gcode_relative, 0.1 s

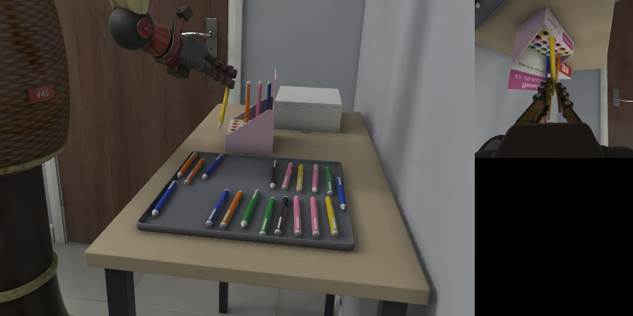R 464 295 168, 30 85 -43, -96 27 -12, 9. Base. Camera 893 -656 347, -36 87 -34, 92 39 2

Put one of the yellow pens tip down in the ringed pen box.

G91 G1 X-5.1 Y8.4 Z2.7 A5.5 B-0.8 C-1.7 S0.4
